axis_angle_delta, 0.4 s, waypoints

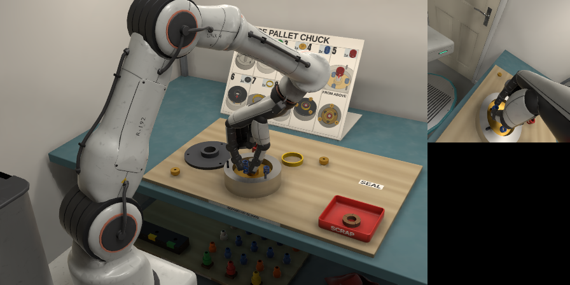R 523 -34 81, -11 0 -99, -2 100 0, 2, tips 21 49 176, 23 82 178, 9 63 91, -15 60 81, -31 59 73. Base. Camera -450 -595 776, 72 49 -49, 53 -85 -6

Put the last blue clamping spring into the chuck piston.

position: -0.2 0.0 -0.8; gripper: 0.0; thumb: 0.1 0.6 -0.1; index: 0.1 -0.5 -0.1; middle: 0.0 0.0 0.0; ring: 0.0 0.0 0.0; little: 0.1 0.0 0.0
